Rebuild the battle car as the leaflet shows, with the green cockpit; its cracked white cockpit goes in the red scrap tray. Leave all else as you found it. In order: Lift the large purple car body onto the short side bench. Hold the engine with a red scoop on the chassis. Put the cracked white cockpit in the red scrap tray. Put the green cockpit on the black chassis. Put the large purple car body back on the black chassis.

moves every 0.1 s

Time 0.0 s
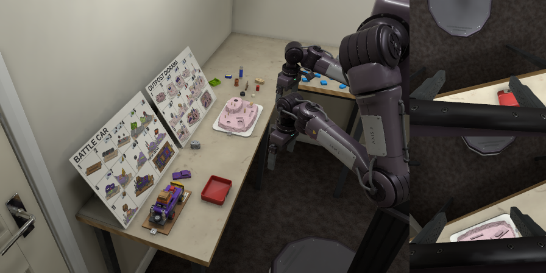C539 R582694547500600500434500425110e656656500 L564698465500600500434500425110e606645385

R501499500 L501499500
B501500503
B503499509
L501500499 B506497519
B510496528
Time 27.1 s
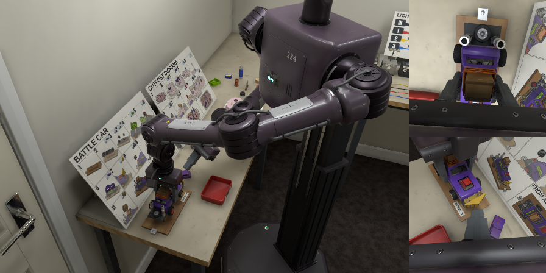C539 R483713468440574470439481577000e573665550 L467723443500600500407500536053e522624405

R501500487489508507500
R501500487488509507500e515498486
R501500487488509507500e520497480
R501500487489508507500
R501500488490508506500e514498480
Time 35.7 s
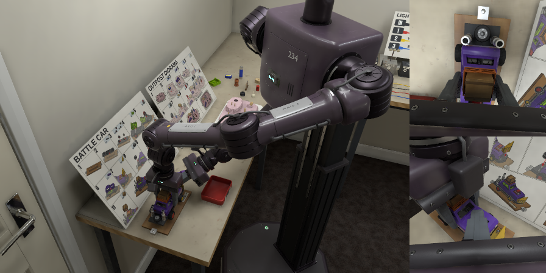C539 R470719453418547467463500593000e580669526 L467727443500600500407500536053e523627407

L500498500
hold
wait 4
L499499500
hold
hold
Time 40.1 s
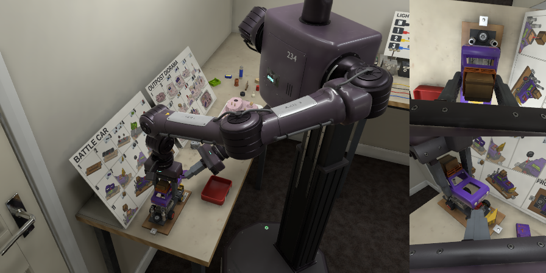C539 R483712459420550468462500593000e590660534 L468713440500600500407500536053e522620399

L511493473
L518499472
L523503476
L527505482e514500472
L529508486
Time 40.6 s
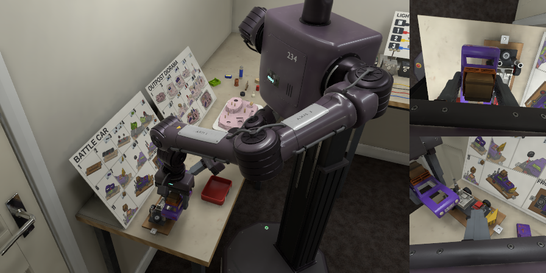C539 R483713458420550468462500593000e590660534 L479714427500600500407500536053e529619383

L529510488
L527514490
L523518491
L519523493
L516526495
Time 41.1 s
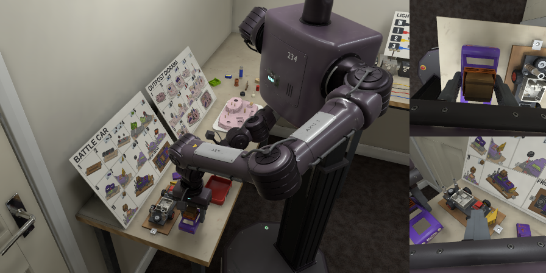C539 R483712458420550468462500593000e590660534 L491724422500600500407500536053e536623374

L509525498
L503522498
L500517499
L500512500
L501506500
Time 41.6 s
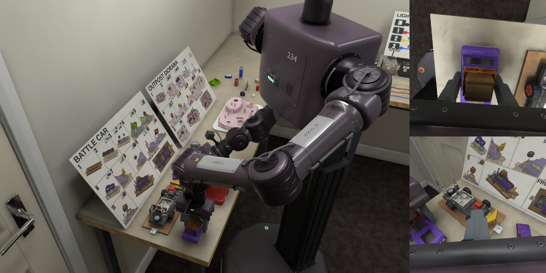C539 R483713458420550468462500593000e590660534 L492734421500600500407500536053e537629375

L501501500
hold
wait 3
L500499501
hold
hold
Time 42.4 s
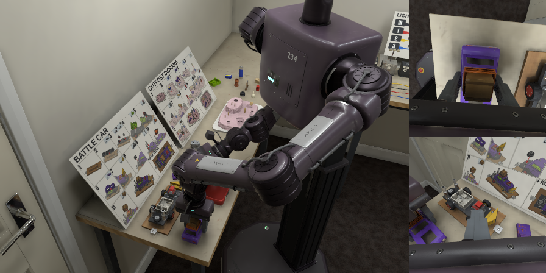C539 R483713458420550468462500593000e590660534 L492735421500600500407500536053e537629375

hold
L501500501
L501502500
L501503500
L502503501
L502502501
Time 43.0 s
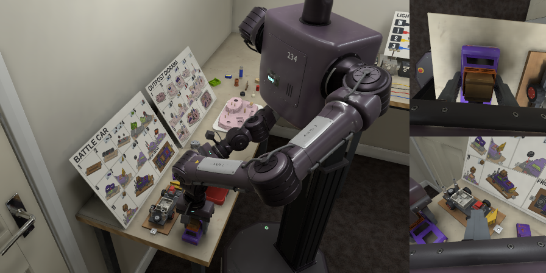C539 R483713458420550468462500593000e590660534 L492736421500600500407500536053e537630376

L501501501
hold
L501500501
hold
hold
L501500500500499500515
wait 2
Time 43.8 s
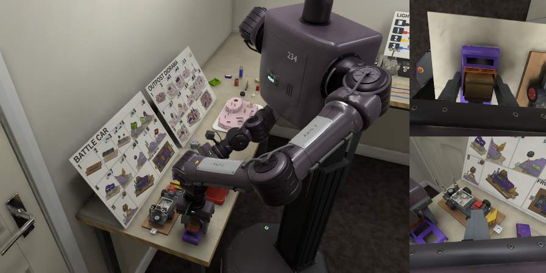C539 R483713458420550468462500593000e590660534 L492736421500600500406500535053e537630376

hold
hold
hold
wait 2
R500499500 L501494501500501500492
R498500500 L501489501
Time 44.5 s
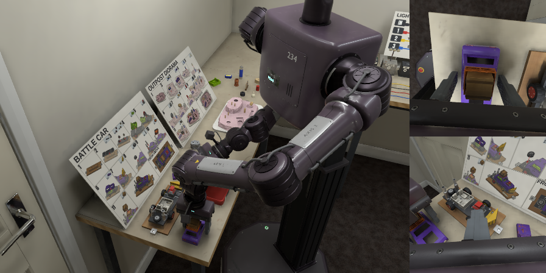C539 R483712458420550468462500593000e590661534 L492735421500600500407500536068e537630376

R496500499 L501482501
R495500498 L501477501
R494501498 L500472502e498484495
R493502498 L498469503
R492502498 L494471505
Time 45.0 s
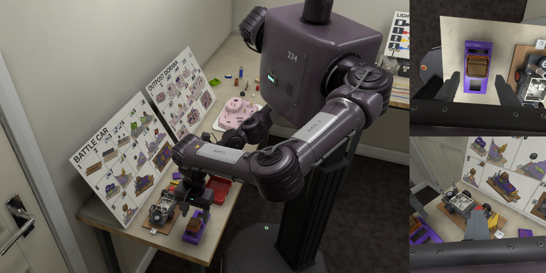C539 R479713457420550468462500593000e588662532 L492721422500600500407500536060e537623373

R492503498 L491477508
R492503498 L485486512
R493502498 L479494515
R494503498 L475498520
R493503498 L472499522
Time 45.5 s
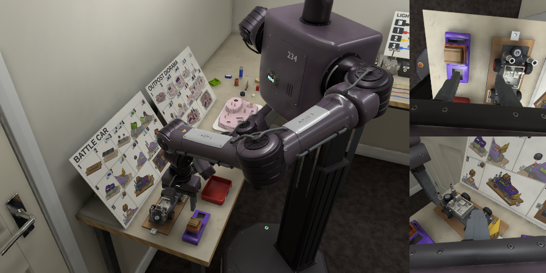C539 R475715455420550468463500593000e585665529 L480716430501600500407501536060e530621381

R493503498 L471499522
R494504497 L473499520
R495504497 L478504517
R496503498 L483509512500501501500
R498502499 L487509508
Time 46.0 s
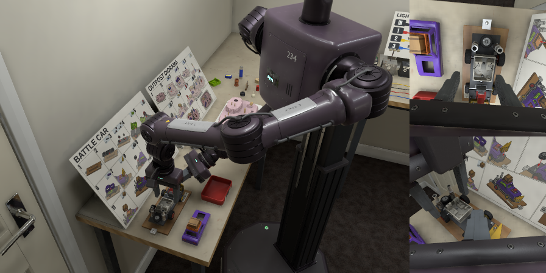C539 R472717454420550468462500593000e582667527 L468718439501600500407501536060e523622399

R499502499 L492507505500500502500
L497504502
hold
hold
hold
hold
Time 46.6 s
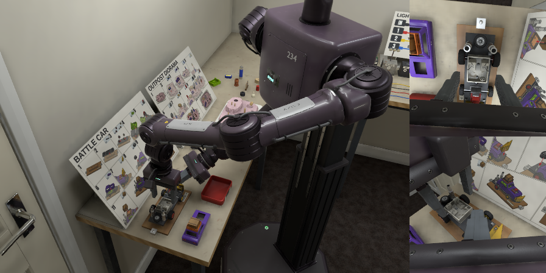C539 R471718454420550468462500593000e582668527 L466720440499600500407499536060e523623402

hold
hold
L502500500
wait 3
R501501500 L502501500500500500492
R501502500 L502503499
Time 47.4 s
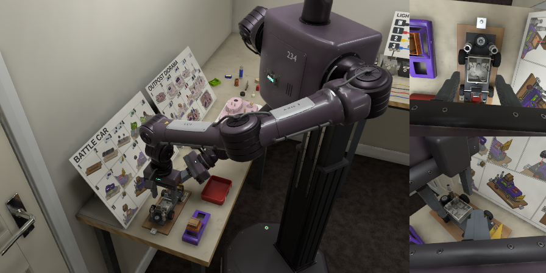C539 R471719454420550468462500593000e582668527 L466721440499600500407499536060e523623402

R501503500 L502505500
R501503500 L501507500
R501503500 L501510500
R501504500e496503501 L502511499500500499500
R501506500 L502511500
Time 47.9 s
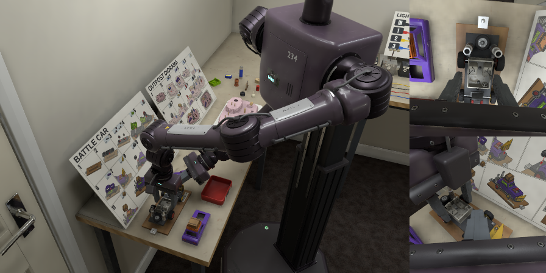C539 R471719453419549467462500593000e581668527 L466726440500600500407500537052e523626404

R502507501500500499500 L501509500
R502509501 L501506500
R502510501 L501504500
L500502500
hold
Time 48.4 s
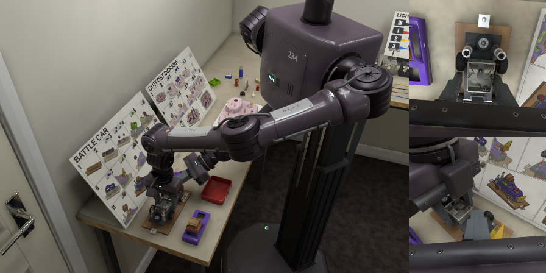C539 R471719453418548467463500593000e580668527 L467729440500600500407500537052e523628406

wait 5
L499500499
hold
hold
hold
L500500500500500500496
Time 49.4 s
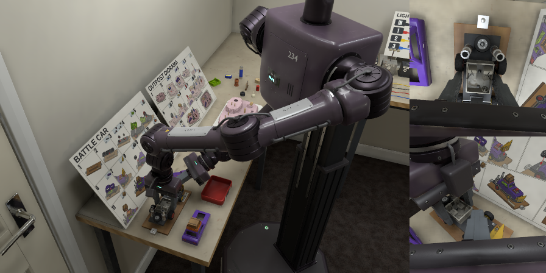C539 R471719453418548467463500593000e580668527 L466729440500600500407500537052e523628407

L499500501500500500494
hold
hold
hold
L500499499501500500494
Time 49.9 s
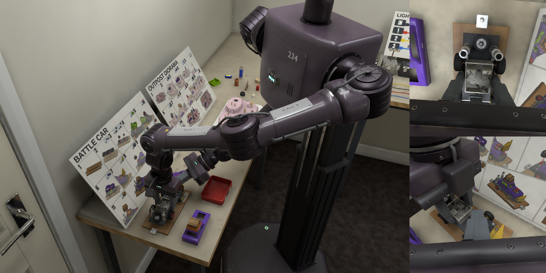C539 R471719453418548467463500593000e580668527 L466729440500600500407500537042e523628407

hold
L501500500500500500494
hold
L501500500500500500494
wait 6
L500499500
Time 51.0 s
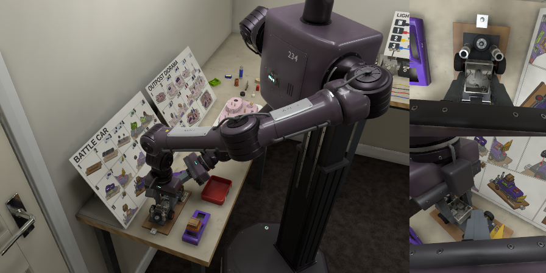C539 R471719453418548467463500593000e580668527 L466729440500600501407500537041e523628407

L500498500
L500497500
L501497500
L501497499
hold
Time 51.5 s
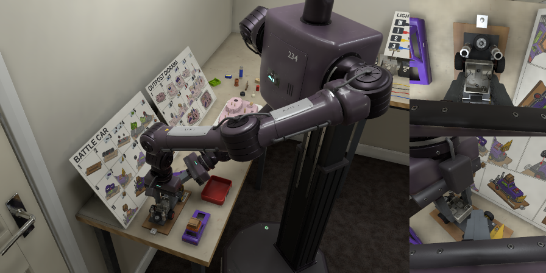C539 R471719453418548467463500593000e581668527 L466728440500600501407500537041e523627406

L501498499
L500498499
L500497500
hold
L501498500
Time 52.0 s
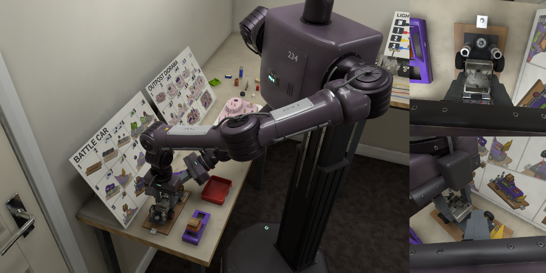C539 R471719453418548467463500593000e580668527 L466727440500600501407500537041e523627406

L500498500
L500498500
hold
hold
R502503501
R503495502
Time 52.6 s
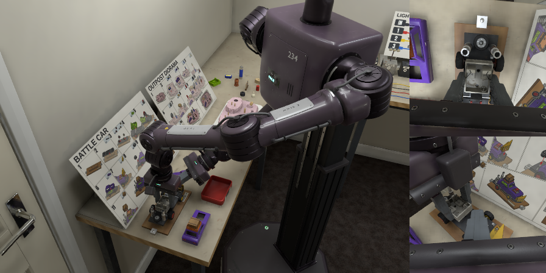C539 R471719453419548467463500593000e581668527 L466726440500600501407500537041e523626405

R511489504501500497500
R520486506501500498500
R530489511503499497500e517486514
R533492515505497496500
R523495516508495494500
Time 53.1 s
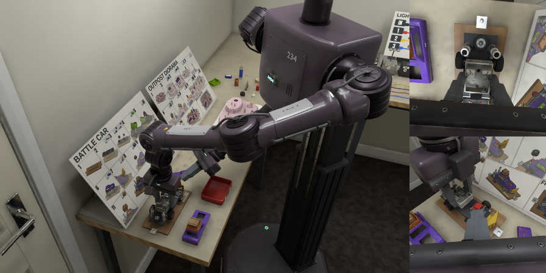C539 R482714458423555468461498592000e589662533 L466726440500600501407500537041e523626405

R511498515510493492500
R504499515511492491500
R502499516512492490540
R500499516512493491540
R499499516512493491540
